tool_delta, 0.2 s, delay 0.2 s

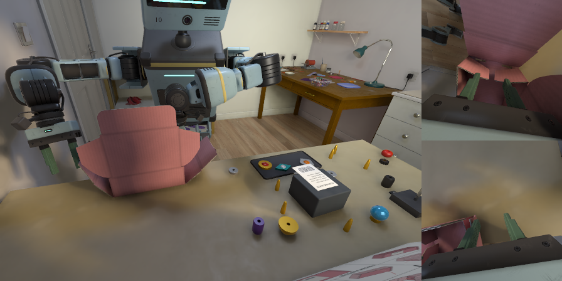R -401 352 459, 24 91 -33, -95 15 -27, 52. L -118 397 599, -8 100 -2, 30 1 -95, 51. Base. Camera 476, 1 49 87, 100 -2 0

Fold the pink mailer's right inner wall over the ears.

R497447486488519490514 L501498512500501500499 B500500500
